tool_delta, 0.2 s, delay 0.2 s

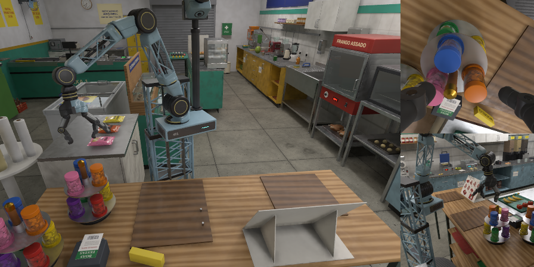R -554 504 978, 10 99 -12, 88 -3 48, 77, tips 0 -51 176, 30 120 161, 0 49 178, -30 116 164. Base. Camera 899, 0 45 89, 100 0 0

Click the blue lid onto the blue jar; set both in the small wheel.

R501501496499500500503t500499500i500506495m500501500r500508493
